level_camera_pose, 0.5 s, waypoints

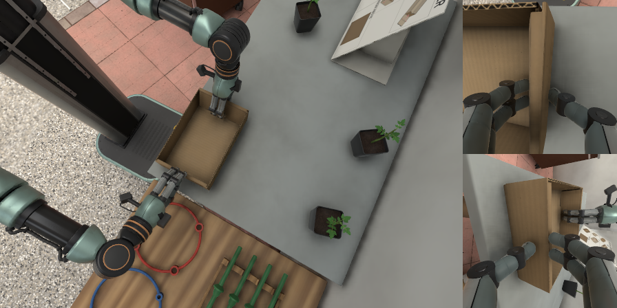R -146 625 92, 40 50 77, 23 -87 45, 16, tips 0 -14 144, 12 19 146, -12 19 147. L -29 660 314, -10 97 -20, 46 23 86, 19, tips 0 17 144, 12 -19 145, -12 -18 145. Base. Camera 684, -1 97 25, 100 1 0
R464656273540550577523413545016t500500500i500500500m500500500 L493665329490597480546523586019t500500500i500500500m500500500 B500500500

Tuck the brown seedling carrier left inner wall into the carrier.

R463657273539551576524414545001i500495498m500493498 L494665330485595472544532584003t500477489i500518493m500518493
